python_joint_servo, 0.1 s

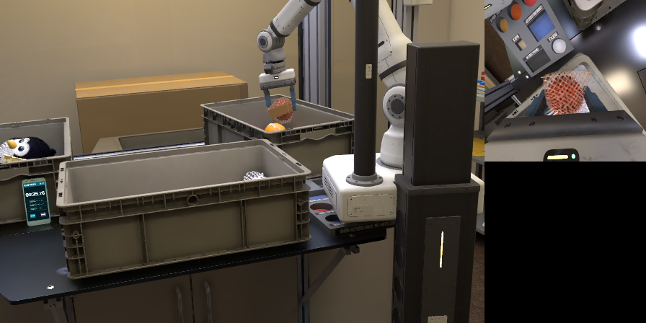R joints -41 23 106 -6 57 -123, 433 299 258, -3 -14 -99, 22 97 -14, 68. Torso joints 561. Base. Camera -1403 472 626, 96 -2 -28, -3 -100 -5
arm.servo_j([-0.716, 0.404, 1.851, -0.101, 1.001, -2.144])
arm.gripper.move(0.068)
torso.move(0.561)
base.move(0.000, 0.000, 0.000)

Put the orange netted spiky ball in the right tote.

arm.servo_j([-0.629, 0.461, 1.759, -0.152, 1.016, -2.158])
arm.gripper.move(0.058)
